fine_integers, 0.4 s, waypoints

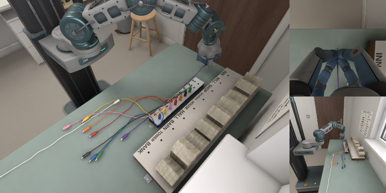R 606 433 794, 3 34 -94, 65 -72 -24, 1, tips 0 -7 157, 10 0 158, 0 13 157, -14 0 156. Camera 841 -270 1404, -43 41 -80, 74 68 -5
60568,43325,79404,-26475,-9780,-2079,94,0,-724,15750,1010,0,15797,0,1270,15680,-1418,0,15640

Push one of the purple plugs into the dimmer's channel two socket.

60566,43226,80758,-26562,-9640,-2010,0,0,1337,14392,-2145,0,13545,0,-1581,13729,1333,0,13789
